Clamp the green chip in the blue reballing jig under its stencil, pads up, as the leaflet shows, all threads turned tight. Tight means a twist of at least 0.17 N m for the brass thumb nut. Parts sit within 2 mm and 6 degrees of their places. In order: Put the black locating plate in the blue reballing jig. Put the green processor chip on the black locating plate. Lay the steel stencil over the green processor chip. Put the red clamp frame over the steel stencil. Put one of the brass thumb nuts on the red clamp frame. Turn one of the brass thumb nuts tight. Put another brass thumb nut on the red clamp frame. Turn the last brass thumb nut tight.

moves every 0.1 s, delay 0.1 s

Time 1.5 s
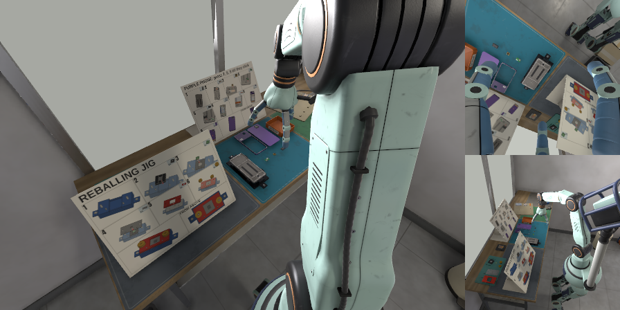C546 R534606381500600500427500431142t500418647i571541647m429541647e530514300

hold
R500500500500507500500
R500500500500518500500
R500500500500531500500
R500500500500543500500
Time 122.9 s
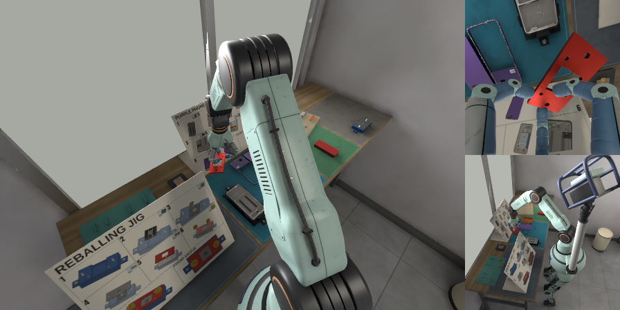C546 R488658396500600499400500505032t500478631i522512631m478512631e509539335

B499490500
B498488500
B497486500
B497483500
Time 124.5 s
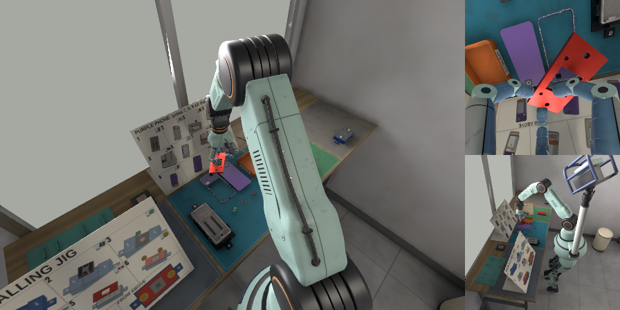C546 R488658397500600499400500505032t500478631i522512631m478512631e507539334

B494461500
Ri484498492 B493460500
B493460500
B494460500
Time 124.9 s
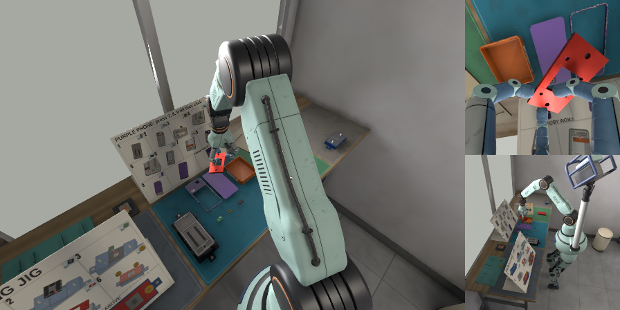C546 R488658396500600499400500505032t500478631i522512631m478512631e507539333

B494461500
B494461499
B494461499
B494461500
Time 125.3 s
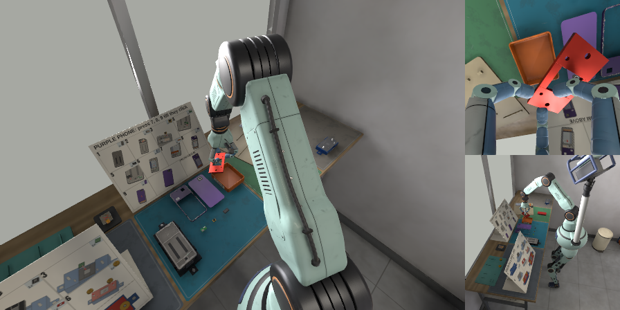C546 R488658396500600499400500505032t500478631i522512631m478512631e507539333

B494463500
B494463500
Rm516498492 B494464500
Rt500502499 B494466500
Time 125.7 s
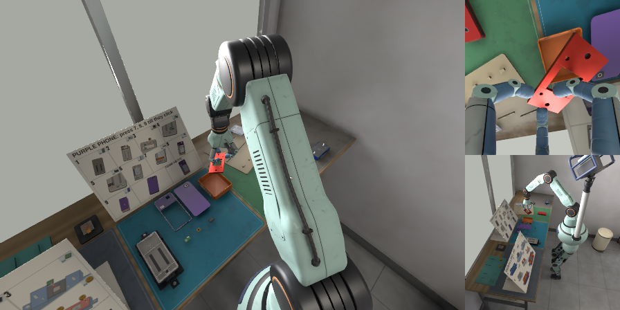C546 R488658396500600499400500505032t500478631i522512631m478512631e509539334

B494467499
B495470499
B496472500
B496474500
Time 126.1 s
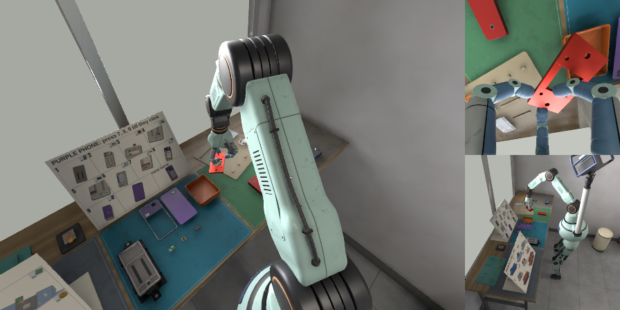C546 R488658396500600499400500505032t500478631i522512631m478512631e507539334

B496475500
B496478500
B497480500
B497483500
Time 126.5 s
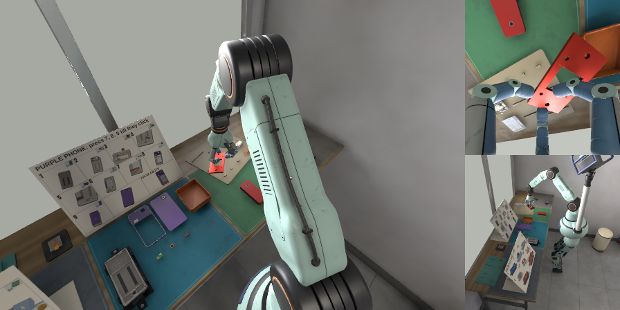C546 R488658396500600499400500505032t500478631i522512631m478512631e508539334

B498485500
B498487500
B498490500
B499493500
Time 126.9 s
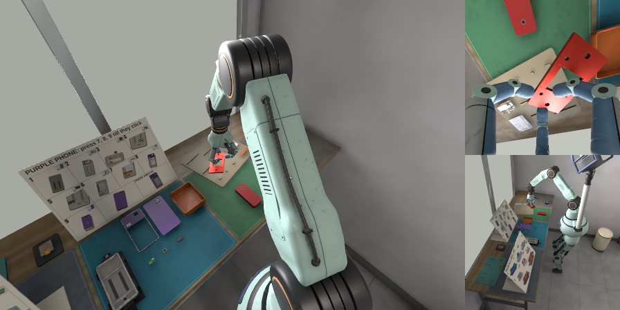C546 R488658396500600499400500505032t500478631i522512631m478512631e508539334

B500496500
hold
hold
hold
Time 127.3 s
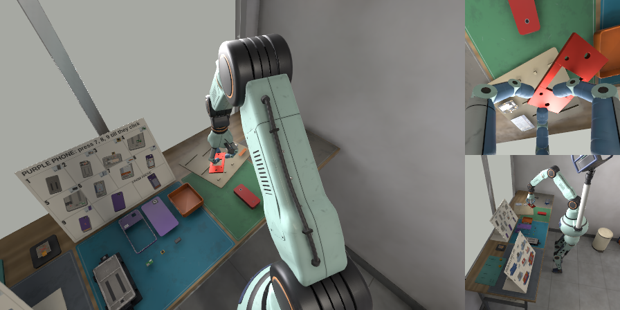C546 R488658396500600499400500505032t500478631i522512631m478512631e509539334

hold
hold
R501500500
R506500501500502500500
R514501503500503500500
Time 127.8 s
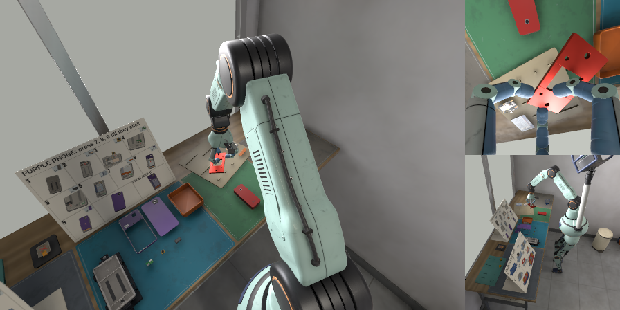C546 R489658396500600499400500505032t500478631i522512631m478512631e509539335

R526502507501506501500
R536503510501509501500
R544503512501511502500
R548504512502512502500
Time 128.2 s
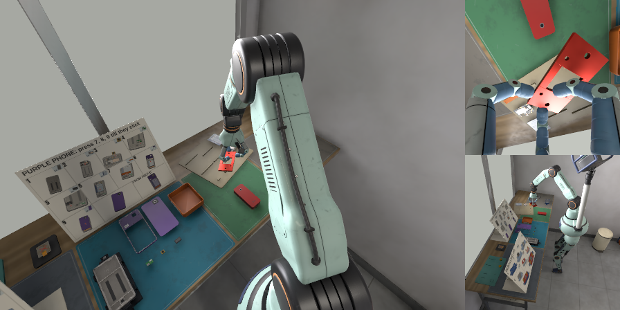C546 R501659400498600501401498516032t500478631i522512631m478512631e514539336

R550504512502512501500
R550504512501512501500
R550504513501512501500
R551505513501512501500
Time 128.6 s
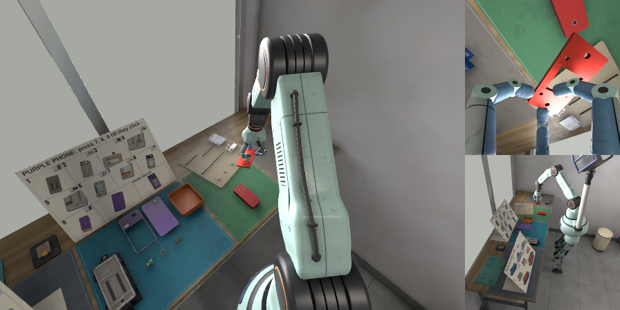C546 R523661405496600503406495533032t500478631i522512631m478512631e525540339

R550505512501511502500
R551506512502512502500
R549509512502511501500
R549512513501511502500
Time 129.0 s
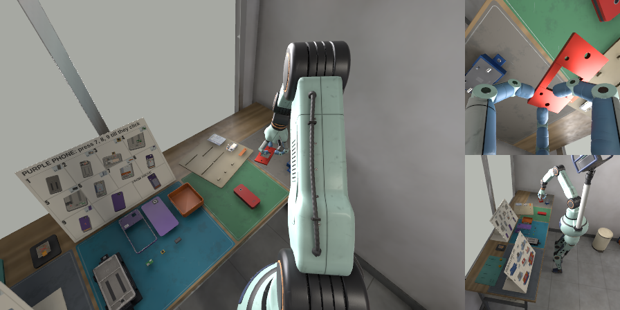C546 R545664411494600506413492549032t500478631i522512631m478512631e537544343

R548514513501510502500
R549516512501510502500
R549516511501510502500
R548516512501510502500m516498492
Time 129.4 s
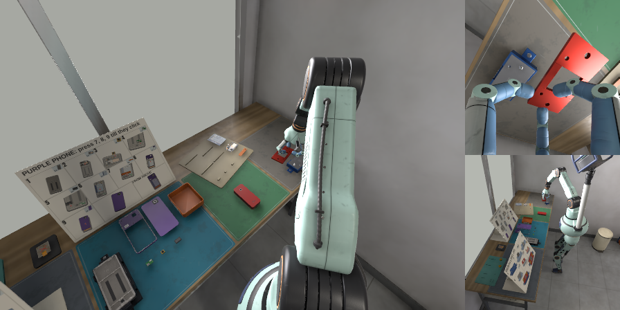C546 R566670417491599508422488562032t500478631i522512631m478512631e550552347

R542515511502509501500
R537514509502507501500
R527510507501505501500
R517507504
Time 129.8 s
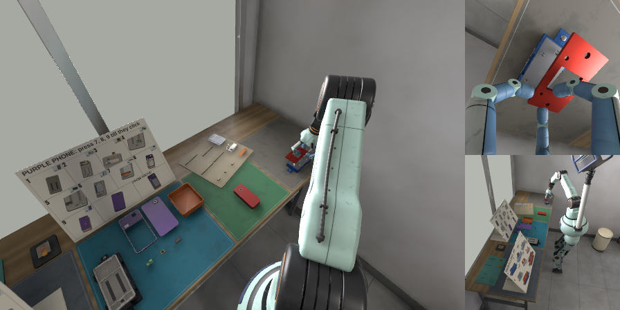C546 R584676421490599510431485571032t500478631i522512631m478512631e561563350

R507503502501502500500
hold
hold
R501501499499500499500
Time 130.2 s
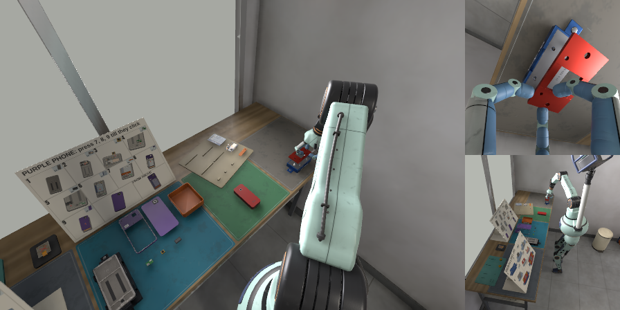C546 R587678422490599511433485572032t500478631i522512631m478512631e564566351

R502504498
R502507497499500499500
R503509497499500498500
R502508498
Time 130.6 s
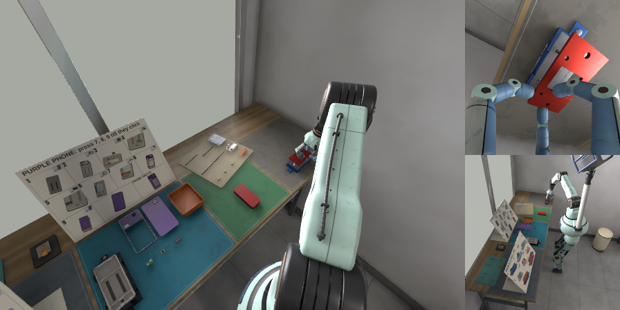C546 R588680421491599510432487573032t500478631i522512631m478512631e564567351

R500505499
R500502500
hold
R500500500
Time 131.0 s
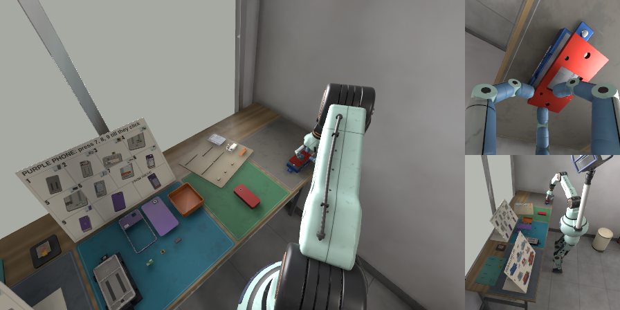C546 R588682421492599510432488572032t500478631i522512631m478512631e564568351

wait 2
R500501500
R500503500500501501500
R500505500
R500506499
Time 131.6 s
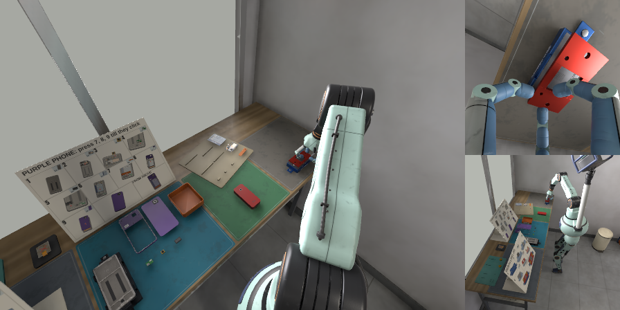C546 R588683421492599510433487573032t500478631i522512631m478512631e565569352

R500505499
R500504500t500502498
hold
hold
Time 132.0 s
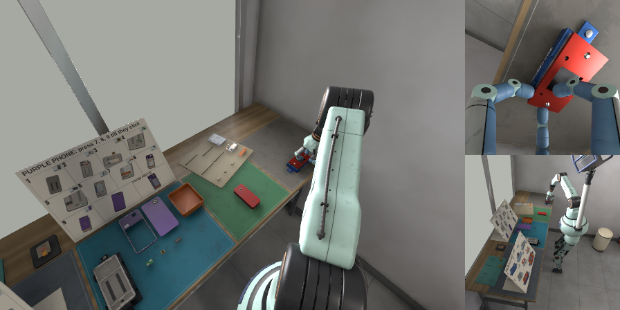C546 R588685421492599510433487573032t500478631i522512631m478513631e565570352

Rt500502499
hold
Ri489497494m513498494
R500500500t500501500i496499499m505499499
R500501500t500499500i501500500m499500500
Rt500497500i502502500m497502500
